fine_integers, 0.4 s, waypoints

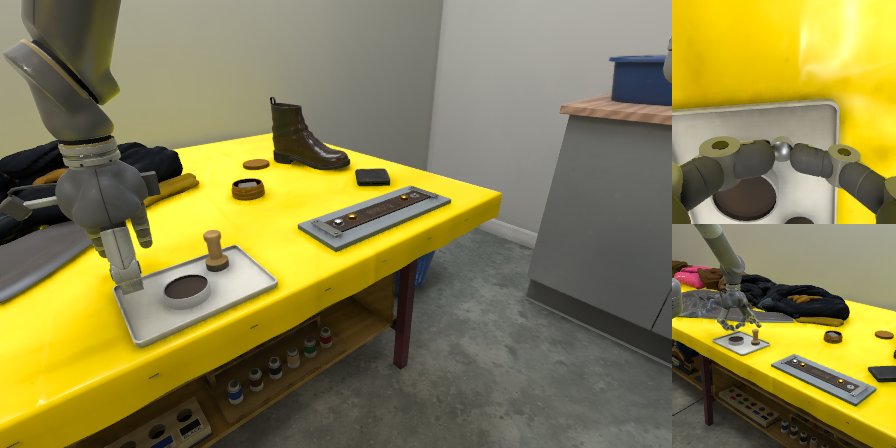R 717 126 42, 0 0 -100, 89 -46 0, 10, tips 0 -19 158, 30 112 168, 0 14 160, -30 111 168. Base. Camera 233 342 338, 46 -77 -44, -86 -51 -2
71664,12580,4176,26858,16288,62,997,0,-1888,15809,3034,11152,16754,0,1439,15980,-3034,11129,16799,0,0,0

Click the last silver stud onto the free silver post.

69599,7615,8688,29004,12109,39,0,0,-1657,15627,3034,10593,17124,0,982,15779,-3034,10943,16889,12,0,-1
